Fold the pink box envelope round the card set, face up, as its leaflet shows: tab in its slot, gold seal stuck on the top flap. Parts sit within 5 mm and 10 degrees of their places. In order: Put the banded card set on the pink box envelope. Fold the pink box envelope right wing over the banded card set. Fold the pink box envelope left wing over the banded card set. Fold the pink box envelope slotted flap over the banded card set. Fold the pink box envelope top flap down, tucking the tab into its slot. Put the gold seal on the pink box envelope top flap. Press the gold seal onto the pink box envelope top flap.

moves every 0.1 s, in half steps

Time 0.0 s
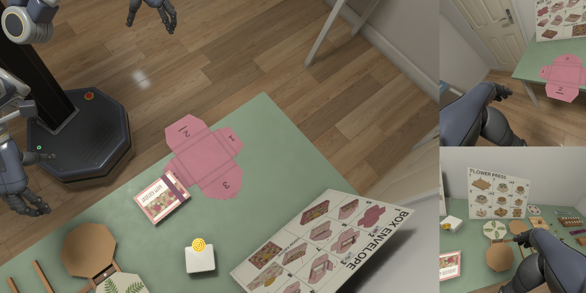C568 R425670295529595504504503400096t515488623i521606624m504606625r487607622l472604602e380682358 L469674411496598482400498508096t515512623i521394624m504394625r487393622l472396602e390671402

R498498502 L498500502
B502502498
B507508494
B514516488
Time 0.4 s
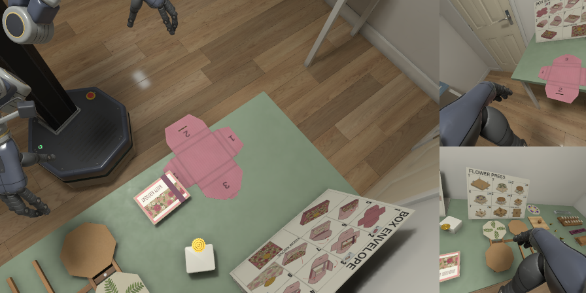C568 R424670294530595504504503400096t515488623i521606624m504606625r487607622l472604602e381681358 L470674410497598483400498509096t515512623i521394624m504394625r487393622l472396602e392671402

B520524482
B526531477
B532537473
B537542469
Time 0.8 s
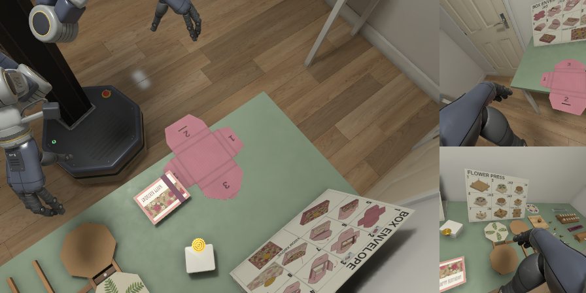C568 R433670295530595502497503400096t515488623i521606624m504606625r487607622l472604602e394681361 L486674407495598483401498516096t515512623i521394624m504394625r487393622l472396602e407671404

B540545466
B542547464
L500498502 B544548463
B544549463
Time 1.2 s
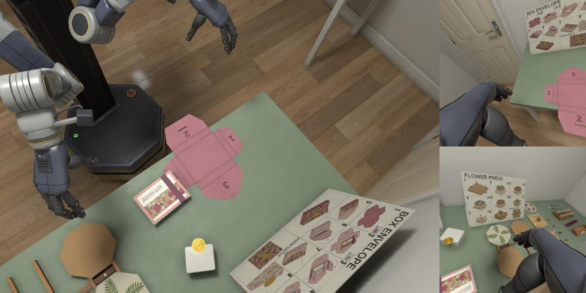C568 R447670293530595498484503401096t515488623i521606624m504606625r487607622l472604602e413681363 L514674397493598483404498528096t515512623i521394624m504394625r487393622l472396602e431671405

B542548464
B539545466
B536541469
B532536473
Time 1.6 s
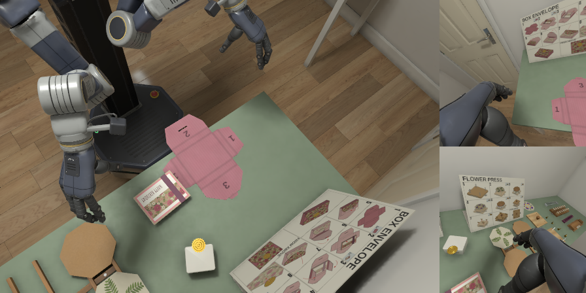C568 R459670290529596495474503403096t515488623i521606624m504606625r487607622l472604602e433682364 L536674388491598484407498538096t515512623i521394624m504394625r487393622l472396602e455671403

B526530477
B520523482
B513516488
B507508494
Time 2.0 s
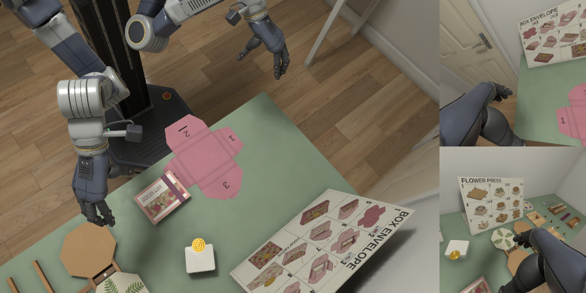C568 R464670288529596494470503405096t515488623i521606624m504606625r487607622l472604602e443682363 L546674382490598485409497542096t515512623i521394624m504394625r487393622l472396602e467671401

hold
hold
hold
R502500500
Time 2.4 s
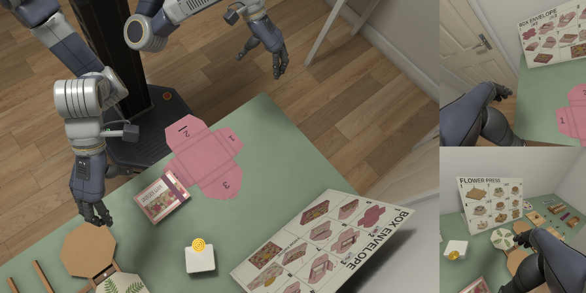C568 R462670288529595494470503405096t515488623i521606624m504606625r487607622l472604602e443682363 L545674382491598485409498542096t515512623i521394624m504394625r487393622l472396602e468671401

hold
hold
hold
hold
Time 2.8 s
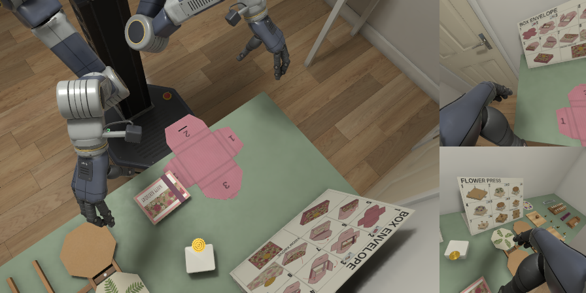C568 R463670288529595494470503405096t515488623i521606624m504606625r487607622l472604602e443682363 L546674382490598485409498542096t515512623i521394624m504394625r487393622l472396602e468671401

hold
hold
Rt500499499i500502499
Rt500492497i500509496m500505498r500502499
Rt499485492i500515492m500510494r500508495l499505497
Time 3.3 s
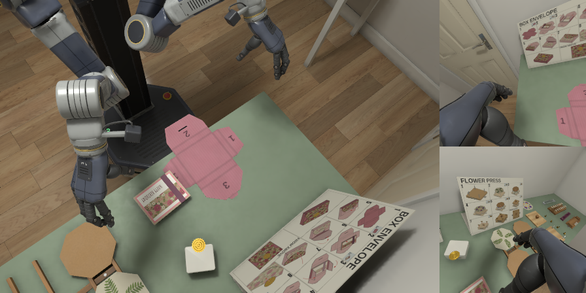C568 R463670288529595494470503405096t515487623i521606624m504607625r487607622l472604602e443682363 L546674382490598485409498542096t515512623i521394624m504394625r487393622l472396602e468671401

Rt501480487i500520486m500518487r500517489l499511492
Rt501484487i500518486m500518486r500518487l498517485
Rt499491491l499513488
Rt499495495i500505495m500506495r500508494
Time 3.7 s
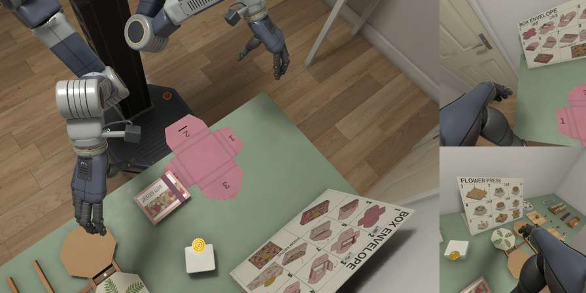C568 R463670288529595494470503405096t515465608i521628609m504628610r487626608l470620589e443682363 L545674382490598485409498542096t515512623i521394624m504394625r487393622l472396602e468671401

Rt500499498r500505496l499504495
Rl499503496
Ri500500499r500501499 Lm500502500
Li498500500m500519499r500511501l500502501
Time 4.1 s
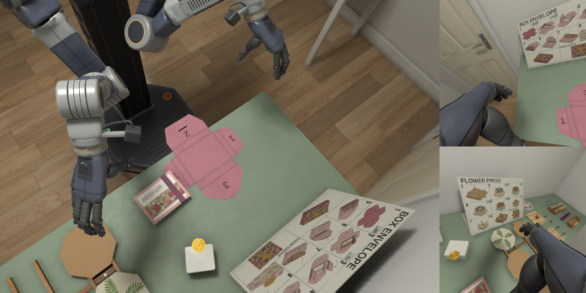C568 R463670288529595494470503405096t515464606i521629607m504630608r487631604l470623586e443682363 L546674382490598485409498542096t515512623i521394624m504394625r487393622l472396602e468671401

Li496500500m500544485r500542494l502524507
Li495500500m501554462r502563467l506554496
Lm502539457r503549448l507560468
Li498500500m502516471l505536455
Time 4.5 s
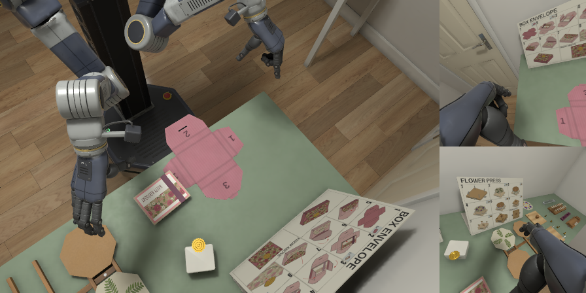C568 R463670288529595494470503405096t515464606i521629607m504630608r487631604l470623585e443682363 L545674382490598485409498542073t515512623i516396624m505453590r489458589l477452596e468671401

Lm501503489l501509466
Lm500501494l500499485
Rt500500501i500500501m500500501r500499501l501500500 Lt500499500i500501500m500500495r500499495l500499494
R502500504500498500500t500507507i500491508m500491508r500490508l502491509 L500500500498504498500t500491501i500509501
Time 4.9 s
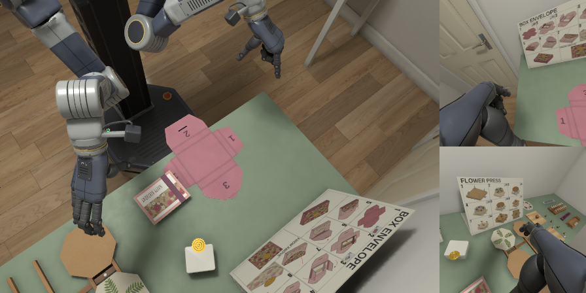C568 R463670288529595494470503405096t515464606i521630607m504630608r487631605l470623586e443682363 L545674382490598485409498542071t515512623i515395624m506457576r490461569l479461561e468671401

R503502506500494502500t500512510i500488510m500488510r500487510l502490510 L498502498496508498500t500486501i500512501
R505506508498488504500t500511508i500487509m500487509r500488509l501495505 L496506496494514496500t500485501i500515501
R509508511498484504500t500508505i500494504m500494504r500495504l500499501 L497510494491520493500t500487500i500514500
R511510513498482506500t500503502i500499500m500499500r500497502 L497512492489524491500t500487500i500513500
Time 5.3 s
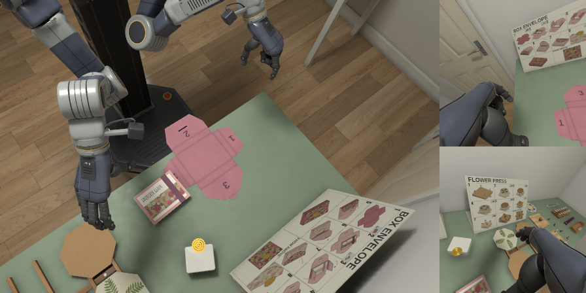C568 R465672289527596495477502403096t515476617i521616618m504616619r487617615l472614595e442683364 L545676380492598481414503552045t515495624i515413625m506456574r490460566l479461559e468674404

R511512515498480506500t500502501i500496502m500498500 L497512490489528491500t500487500i500512500
R513512515498478506500t500497498i500499501m500499501 L495512490489528491500t500488500i500512500
R513512513498478506500t500499499 L495512492489528491500t500490500i500511500
R513512513498478506500t500504502i499500500 L497512492489528491500t500491500i500505500
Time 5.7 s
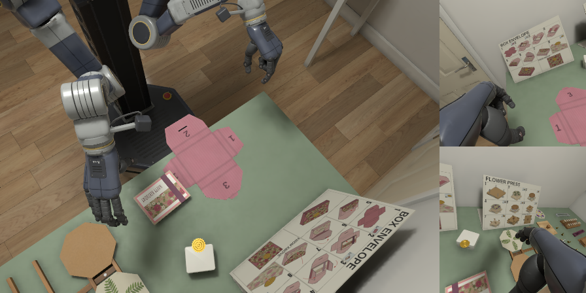C568 R467674292523597498493499400096t515476617i521615619m504616620r487616616l472613596e440685366 L544678377494597475428514568022t515480624i515429625m506456574r490460566l479461559e469678409

R511512515498478506500t500514505i500494502m500496501 L497514490487528491500t500498500i500504500e507514517
R511512513498478506500t500501501i500501500m500499500 L497514490487528491500t500497500
R511514513499480506500i501502500m500501500 L497512492487528489500t500498499i500504499
R511514515499480506500 L497512492489528491500t501491498i501509498m500500498r500500498l500500498
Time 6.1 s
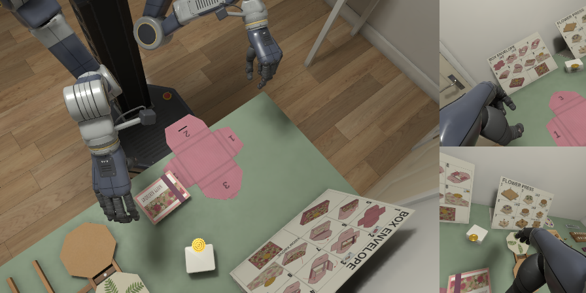C568 R470678295518598500510498401096t515481619i521615619m504615620r487616616l472613596e437686368 L544681374495594467446526580015t515475624i516433625m506456574r490460566l479461559e471682413

R513514515498478506500t500497499 L497514490489528491500t500498500i500502500m499500500r499500500l501500500
R513514513498478506500t500499499 L497514490487526491500t500496499i500504499m500500499r500500499l500500499
R511514513498478506500 L497514492487526491500t499504501i499495501m500500501r500500501l500500501
R509514513498480506500 L497514492489528491500
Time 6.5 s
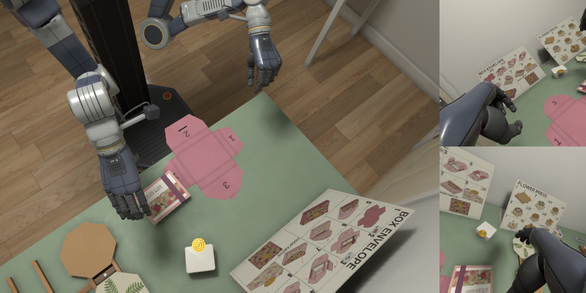C568 R473681298513599501527497404096t515479618i521615619m504616620r487616616l472613596e435688369 L543685371494591459466536587009t516471623i516437624m506457573r490460565l479461559e474685417

R511514513498480506500 L497516492489528491500e520506504
R511514513498478506500 L497516492489528491500
R509514513498478506500 L499516492489528491500
R509516513498478506500 L497516492489528491500
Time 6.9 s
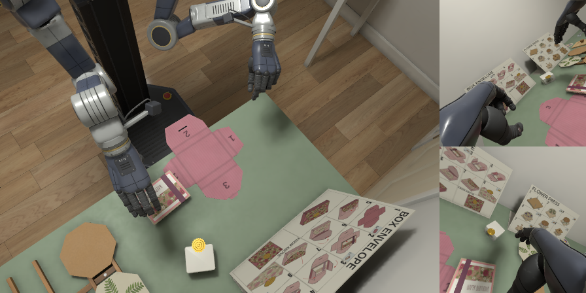C568 R475685300508600501543497410096t515479618i521615619m504616620r487616616l472613596e433689370 L543688369490588454488545588015t515474624i515433625m506456574r490460566l478461559e479686418

R511516511498480506500 L497516492487528489500
R509516511498480506500 L497516492487528489500
R509516511499478506500 L499516494489528491500
R505516508499480506500 L498514496491526491500
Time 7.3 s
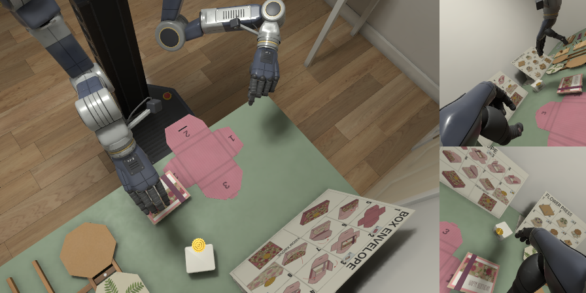C568 R477689302503600501557499418096t515479618i521615619m504616620r487616616l472613596e431690371 L542692367486584448511553584015t515474624i515433625m506456574r490460566l478461559e485688419

R503514506498484504500 L498512496491522493500e525506508
R503512506498488504500 L498510498492516495500e523508516
R502508504500490502500 L500508502494512496500e517506513
R500504502 L500504502
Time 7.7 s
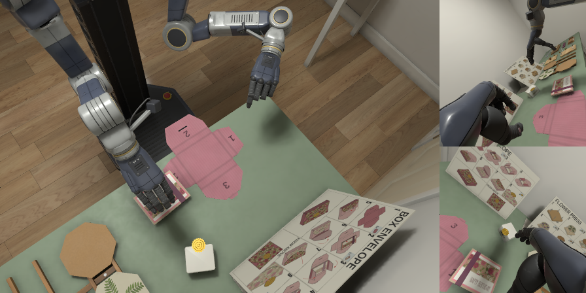C568 R478691303500600500565500424096t515479618i521615619m504616620r487616616l472613596e430690372 L542694366483582446525557578015t515474624i515433625m506456574r490460566l478461559e489689421

R498502502500498500500
L498500502500500500500
hold
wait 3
R498496502 L496498502
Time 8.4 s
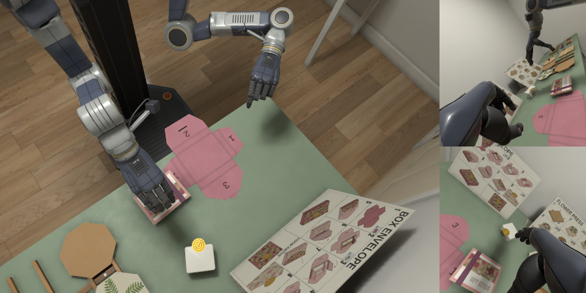C568 R478692303500600500566500425096t515479618i521615619m504616620r487616616l472613596e430690372 L542695366483582445525557578015t515474624i515433625m506456574r490460566l478461559e490689421

hold
hold
hold
R498504502 L500504504
R498514502e502516500 L500516502e502516498
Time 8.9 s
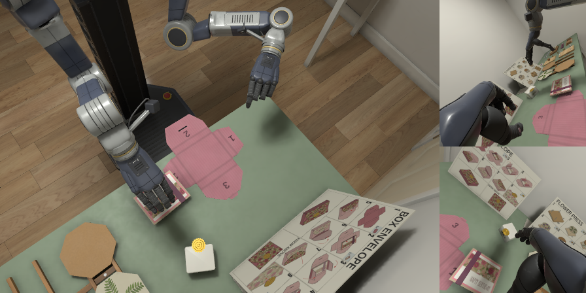C568 R478692303500600500566500425096t515479618i521615619m504616620r487616616l472613596e430690372 L542695366483582445525557578015t515474624i515433625m506456574r490460566l478461559e489689422

R500530502e504532498 L498530502e502532496
R500542502e502542500 L498540502e502542498
R500550502e496544504 L500550500e500544504
R498548502e496544504 L498550502e500542504
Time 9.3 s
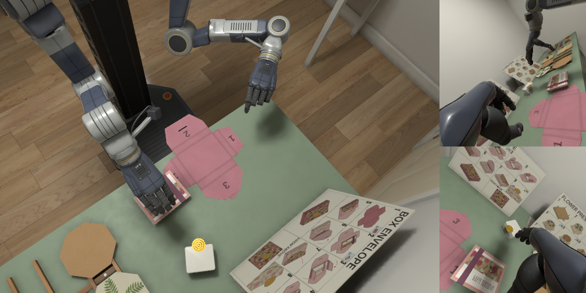C568 R478701303500600500566500425096t515479618i521615619m504616620r487616616l472613596e429699372 L542704366483582445525557578015t515474624i515433625m506456574r490460566l478461559e489698422

R498540502e500540500 L498540502e500540498
R498540502e500540500 L498538502e502540498
R500538502e502540500 L498538502e502540498
R500538502e502540500 L498540502e502540498
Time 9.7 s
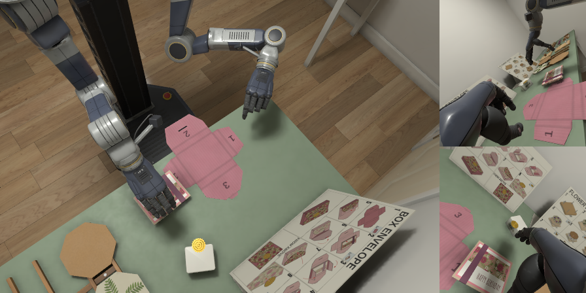C568 R478711303500600500566500425096t515479618i521615619m504616620r487616616l472613596e429708373 L542714366483582445525557578015t515474624i515433625m506456574r490460566l478461559e489707423

R498538502e500540498 L500538502e502540496
R498536502e502540498 L500536502e502540496
R498528502e506538495 L498528500e505538492
R500514502e506524495 L498514500e503524492
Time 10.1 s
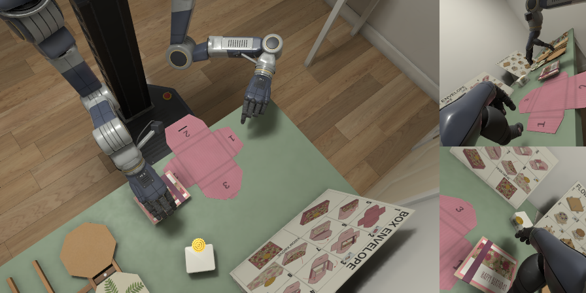C568 R478719303500600500566500425096t515479618i521615619m504616620r487616616l472613596e430717372 L542722366483582445525557578015t515474624i515433625m506456574r490460566l478461559e489716422

R500504500
hold
R498500502
hold
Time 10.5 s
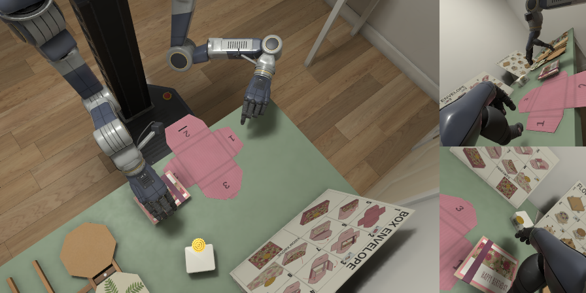C568 R478719303500600500566500425096t515479618i521615619m504616620r487616616l472613596e430718372 L542722366483582445525557578015t515474624i515433625m506456574r490460566l478461559e490717421

hold
R500512502
R504530504
R506548504
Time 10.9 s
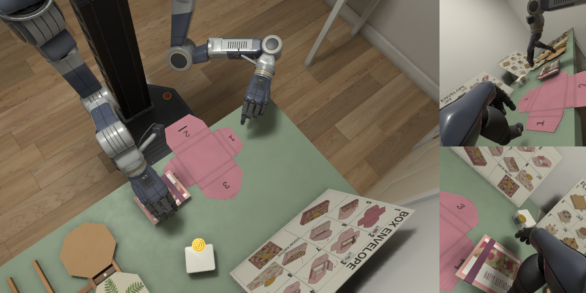C568 R479722303500600500566500425096t515479618i521615619m504616620r487616616l472613596e428718373 L542722366483582445525557578015t515474624i515433625m506456574r490460566l478461559e490717421

R506562504498500500500
R506560504
R504548504
R502534504
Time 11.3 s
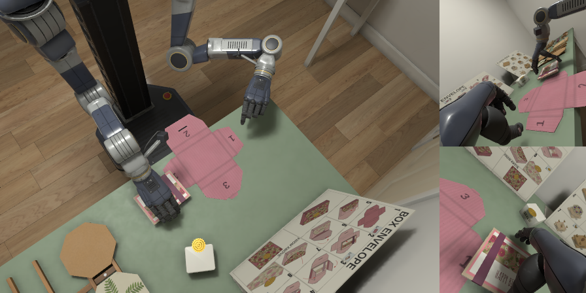C568 R480736304500600500566500425096t515479618i521615619m504616620r487616616l472613596e423721378 L542722366483582445525557578015t515474624i515433625m506456574r490460566l478461559e490717421

R500522502
R498510502
hold
hold
